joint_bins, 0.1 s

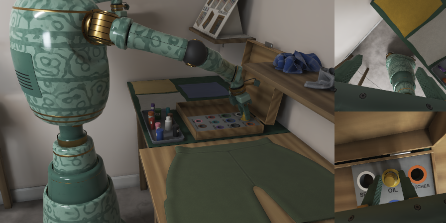R joints 73 51 -95 58 89 -55 61, 575 -500 54, 31 -17 -94, -49 -87 -1, 35. L joints 100 48 -82 95 140 -127 92, 492 269 340, 0 0 -100, 0 -100 0, 110. Torso joints 383. Base. Camera -628 -1202 630, 66 65 -38, 70 -71 -1

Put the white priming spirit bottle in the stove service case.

131 132 128 135 128 123 132 81 128 128 128 128 128 128 128 255 128 128 128 128
